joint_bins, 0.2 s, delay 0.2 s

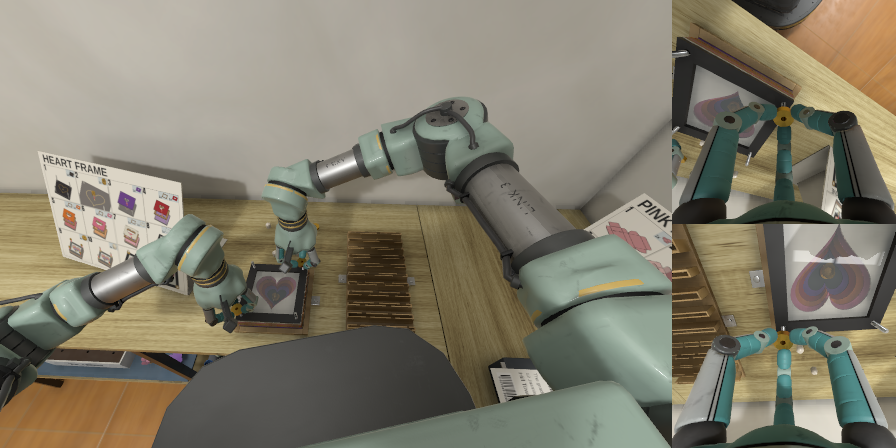R joints 90 7 -115 89 -111 77 -163, 476 9 94, 0 -1 -100, 73 68 -1, 18, tips 0 -17 146, 14 8 146, -15 9 146. L joints 50 38 -66 124 -165 130 167, 380 162 91, 0 0 -100, -74 67 0, 19, tips 0 18 146, 15 -9 146, -15 -8 147. Torso joints 387. Base. Camera 103 -12 668, 63 -11 -77, -17 -98 0

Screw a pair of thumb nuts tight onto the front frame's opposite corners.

128 128 128 128 128 128 128 6 128 128 128 129 128 129 127 127 128 128 128 128 128 128 128 128 7 128 128 128 128 128 128 128 128 128 128 128 128 128
